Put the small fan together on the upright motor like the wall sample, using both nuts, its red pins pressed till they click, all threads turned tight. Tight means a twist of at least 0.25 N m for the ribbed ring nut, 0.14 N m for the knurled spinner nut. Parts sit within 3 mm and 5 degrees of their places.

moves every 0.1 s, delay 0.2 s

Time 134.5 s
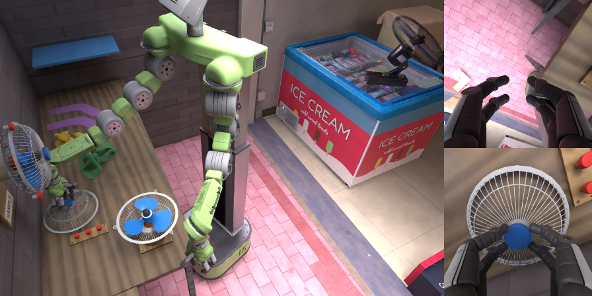C542 R318777459500600500501500400033t519478646i518527647m482526647r482474647e380705509 L479768381500600500422500562030t518523647i518477647m482477646r482523647e494711457

R551468512
R550467507
R547464501
R543461494
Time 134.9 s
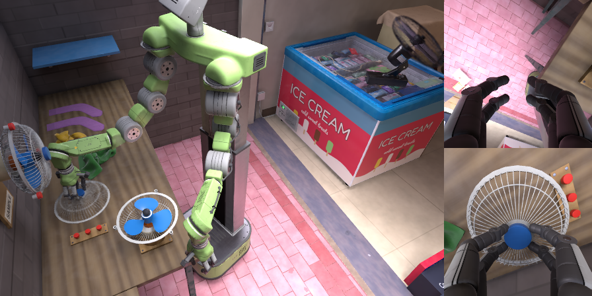C542 R337765465499600500501500400033t519478646i518527647m482526647r482474647e395717517 L479767381500600500422500562030t518523647i518477647m482477646r482523647e494711457

R540458487
R537458481
R537459476
R539462473
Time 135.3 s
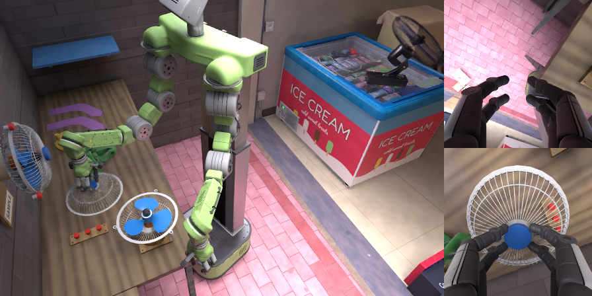C542 R357746461499600500501500400033t519478646i518527647m482526647r482474647e403712517 L479768381500600501422500562030t518523647i518477647m482477646r482523647e494711456

R542467472
R545475473
R548481473
R550487475
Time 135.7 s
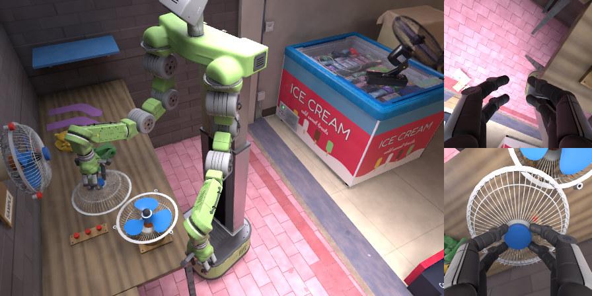C542 R374733449499600501501501400033t519478646i518527647m482526647r482474647e409698512 L479768381500600500422500562030t518523647i518477647m482477646r482523647e494711456

R552491477
R553495479
R554498479
R553502480499500499500
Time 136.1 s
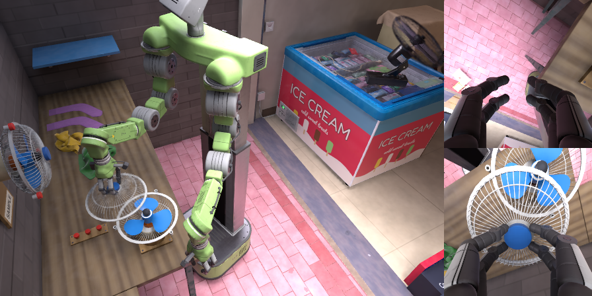C542 R396729438499600501501501400033t519478646i518527647m482526647r482474647e417694507 L479768381500600500422500562030t518523647i518477647m482477646r482523647e494711456

R549502480
R539502484
R528501489
R514501495
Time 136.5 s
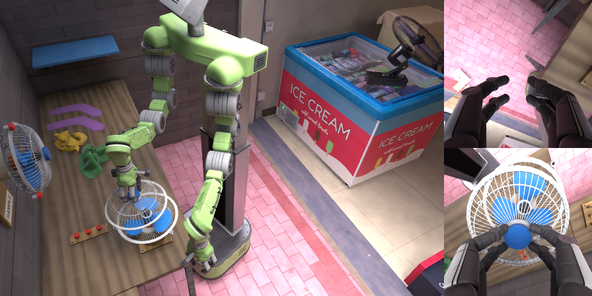C542 R415730431500600500501500400033t519478646i518527647m482526647r482474647e425696502 L479768381500600500422500562030t518523647i518477647m482477646r482523647e494711457

hold
R500499502
hold
hold
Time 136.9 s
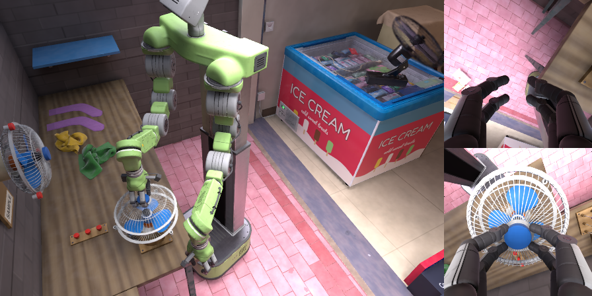C542 R421731428500600500501500400033t519478646i518527647m482526647r482474647e426696500 L479768381500600500422500562030t518523647i518477647m482477646r482523647e494711457

hold
R499508502
R497518503e499510502
R497526503e500511505
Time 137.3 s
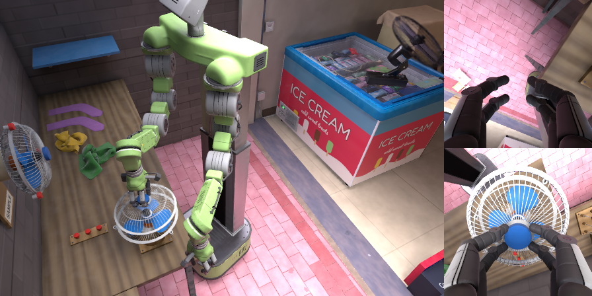C542 R421732428500600500501500400033t519478646i518527647m482526647r482474647e426697500 L479768381500600500422500562030t518523647i518477647m482477646r482523647e494711457

R499528502e500512506
R500524502
R501515502
R501507502
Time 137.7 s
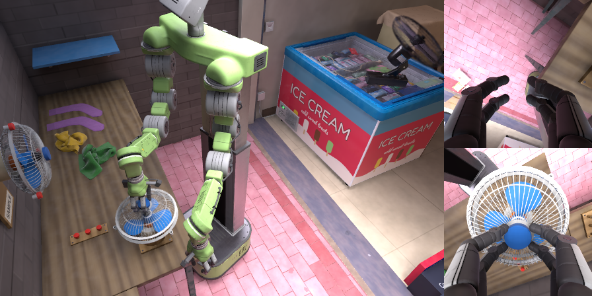C542 R420743429500600500501500400033t519478646i518527647m482526647r482474647e426703502 L479768381500600500422500562030t518523647i518477647m482477646r482523647e494711457

hold
hold
hold
Ri500479493m500479493
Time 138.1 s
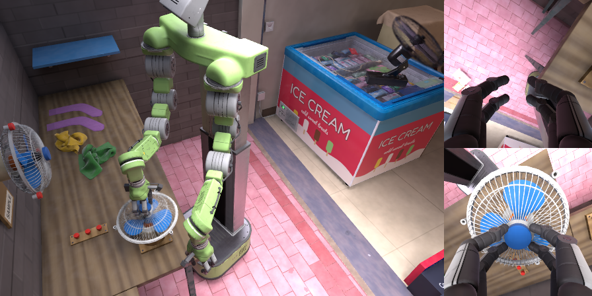C542 R420745429500600500501500400033t519478646i518527647m482526647r482474647e426704503 L479768381500600500422500562030t518523647i518477647m482477646r482523647e494711456

Rt499507498i500484495m500485495r500516495
Rt499498499i500495498m500496498r500504498
Rt500492501i500503500m500504500r500496500
Rt500492501i500504500m500505500r500495500
Rt500493501i500505500m500506500r500495500
Rt500497500i500503500m500503500r500496500
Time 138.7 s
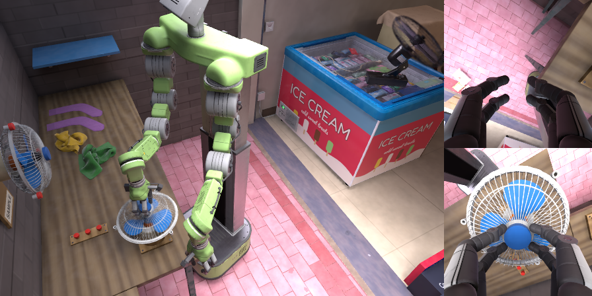C542 R420746429500600500501500400043t519470647i518529647m482529647r482471647e426704503 L479768381500600500422500562030t518523647i518477647m482477646r482523647e494711456

Rt500499500r500498500
Rt500501500r500501500
Rr500501500
hold
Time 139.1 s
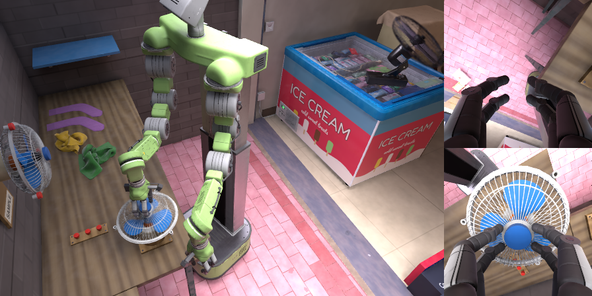C542 R420746429500600500501500400047t519468647i518531647m482531647r482468647e426704503 L479768381500600500422500562030t518523647i518477647m482477646r482523647e494711456

hold
hold
hold
R499500502
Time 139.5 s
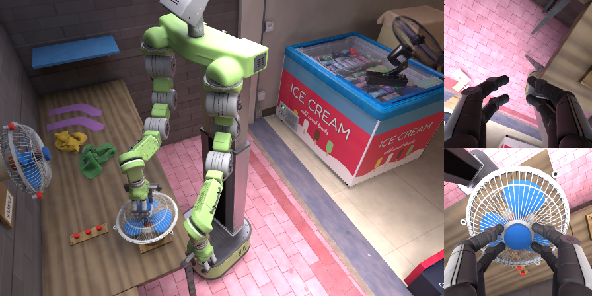C542 R420746429500600500501500400046t519469647i518531647m482531647r482469647e426704503 L479768381500600500422500562030t518523647i518477647m482477646r482523647e494711456

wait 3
R499488501500498500500t500505500i500495500m500495500r500505500
R497478502500493500500
R489478502500478500500t500505500i500495500m500495500r500505500e496478499 Le500501499
R479486503500463500500t500504500i500495500m500495500r500505500
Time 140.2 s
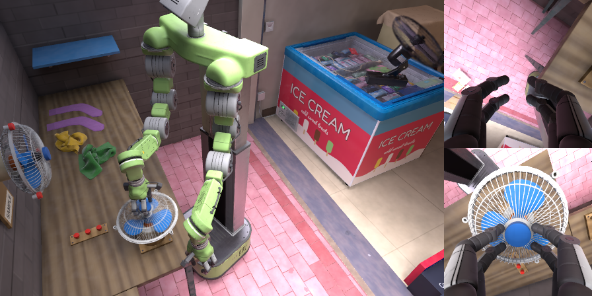C542 R419740429500600500509500400038t519473647i518527647m482527646r482473647e426701503 L479768381500600501422500562030t518523647i518477647m482477646r482523647e494711456

R469492504500454500500t500503499i500496499m500496499r500504499
R462498505500451500500t500508498i500489497m500489497r500511497
R458500505500450500500t500502500i500498500m500498500r500502500
R456502505500450500500t500505499i500493499m500493499r500507499
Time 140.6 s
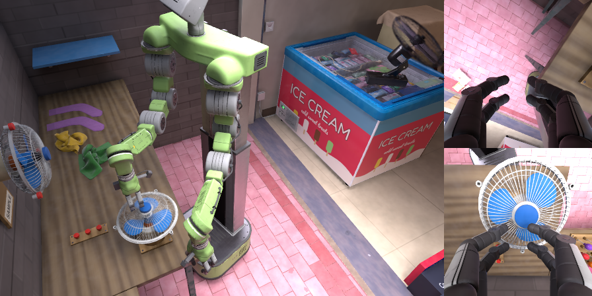C542 R407738430500600500562500421028t519478646i518522646m482522645r482479646e421694503 L479768381500600500422500562030t518523647i518477647m482477646r482523647e494712456

R457507506500451501500t500497501i500504502m500504502r500496502
R458511506499451501500r500496501
R460517506499450500500
R462524506500450500500i500502500
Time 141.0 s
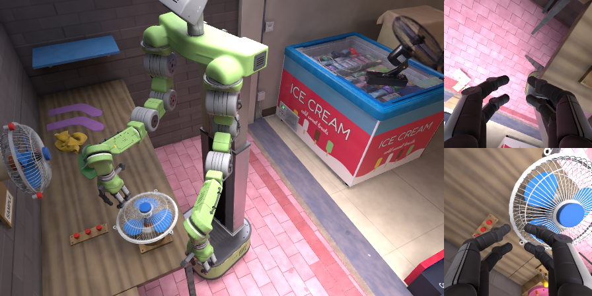C542 R387742431500600500600500491028t519478646i518522647m482522647r482479646e414691503 L479768381500600500422500562030t518523647i518477647m482477646r482523647e494712456

R465532505500450501500
R468539504499450501500
R472546503499451500500
R476552503499452500500
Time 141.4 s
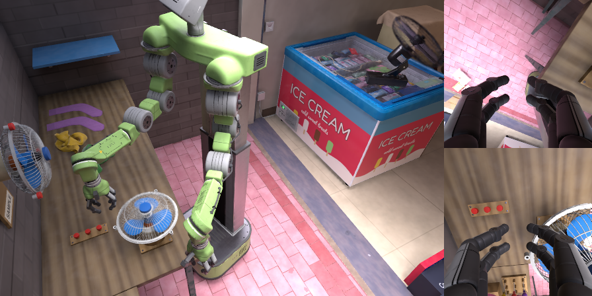C542 R374754432501600501585499552029t519478647i518523647m482523647r482477647e407692502 L479768381500600500422500562030t518523647i518477647m482477646r482523647e494712456

R482555503499454501500e489519494 Le500499499
R486554503499457501500
R490543502499466501500
R492529501498476501500
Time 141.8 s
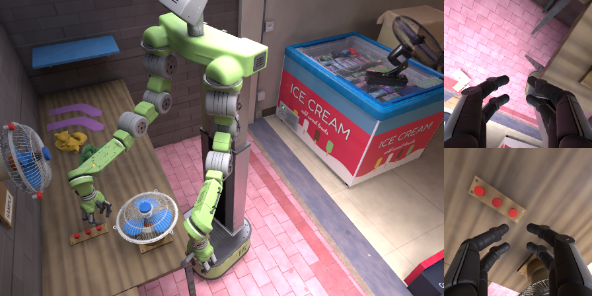C542 R365776433501600501535498594029t519477647i518523646m482523647r482477647e401698499 L479768381500600500422500562030t518523647i518477647m482477646r482523647e494712457

R497515501499488500500
R500505501499496500500
R501499501
hold
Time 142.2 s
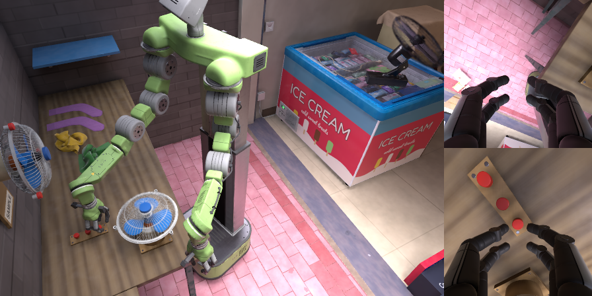C542 R363784433501600501513499599029t519477647i518523646m482523647r482477647e399699497 L479768381500600500422500562030t518523647i518477647m482477646r482523647e494711457

R500500502
R500507502500500501500
R501513502
R501515502
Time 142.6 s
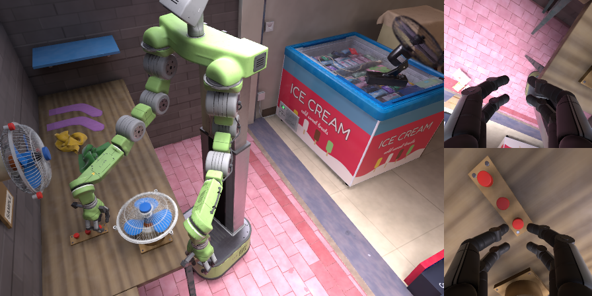C542 R363785433500600500513500599029t519477647i518523646m482523647r482477647e400700497 L479768381500600500422500562030t518523647i518477647m482477646r482523647e494711457

R500512501499500500500
R500507502
hold
hold
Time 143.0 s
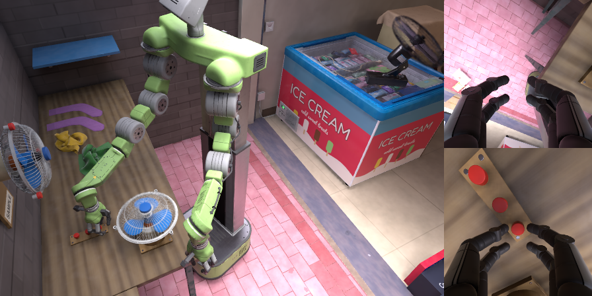C542 R363791433500600500513500599029t519477647i518523646m482523647r482477647e399701496 L479768381500600500422500562030t518523647i518477647m482477646r482523647e494711457

Rt500503500i500497500m500497500r500503500
Rt500508500i500492500m500491500r500508500
Rt500504499i500494498m500493498r500507498
Rt500520491i500471487m500471486r500529487
Rt499500500i500501500m500497500r500503500
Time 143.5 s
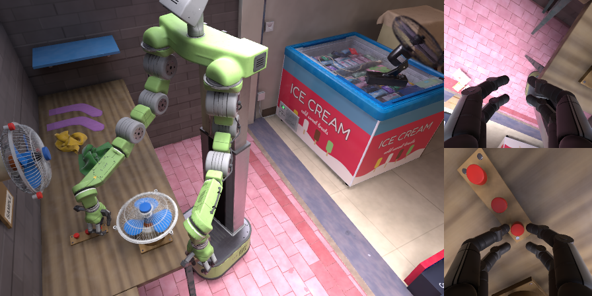C542 R363791433500600500513500599020t519482647i518518646m482517647r482483646e399701496 L479768381500600500422500562030t518523647i518477647m482477646r482523647e494711457

Rt500498501m500502503r500499503
Rt500511496i500483494m500491497r500509497
Rt500530483i500458473m500464475r500536475
Rt500543468i500445450m500452451r500548451
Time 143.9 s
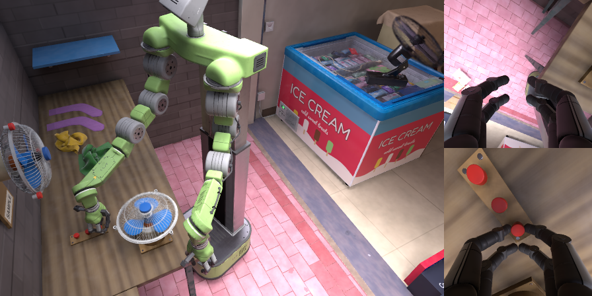C542 R363791433500600500513500599020t518482646i518518646m482510645r482489645e399701496 L479768381500600500422500562030t518523647i518477647m482477646r482523647e494711457

Rt500542468m500455454r500545454
Rt500543468i500446450m500455455r500545455
Rt500542469i500445449
Rm500455455
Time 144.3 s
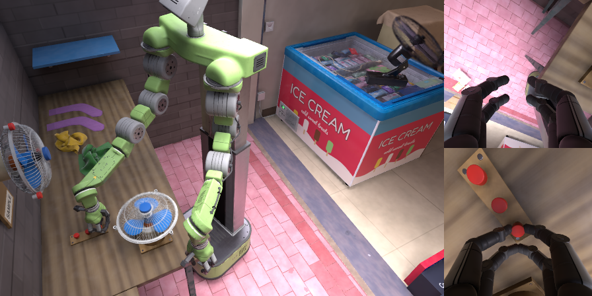C542 R363791433500600500513500599014t518486644i518516645m482504641r482495641e399701496 L479768381500600500422500562030t518523647i518477647m482477646r482523647e494711457

hold
hold
R501487502
R502476504500497500500
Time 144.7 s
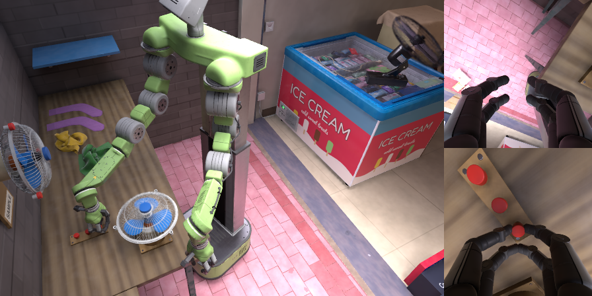C542 R363791433500600500513500599014t518486644i518516645m482504641r482495642e399701496 L479768381500600500422500562030t518523647i518477647m482477646r482523647e494711457

R507470517500487500500
R514469531500477500500
R520471542500472500500
R523473546500471500500
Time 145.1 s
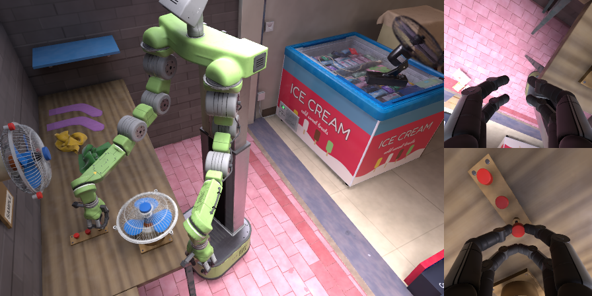C542 R365782437500600499501501600014t518486644i518516645m482504641r482495642e404702506 L479768381500600501422500562030t518523647i518477647m482477646r482523647e494711457

R526476546501471500500
R530477543502470500500e526499541
R535478539502469499500e526504539
R539479535501468499500e525506538
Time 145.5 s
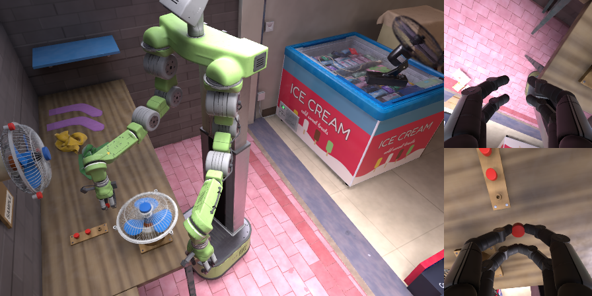C542 R375770455499600498460501592014t518486644i518516645m482504641r482495642e416702525 L479767381500600501422500562030t518523647i518477647m482477646r482523647e494711456

R544480530501468499500e524508535 Le500500500
R548480525501467500500e521507531 Le500498500
R551482517501468500500
R554484510501468499500
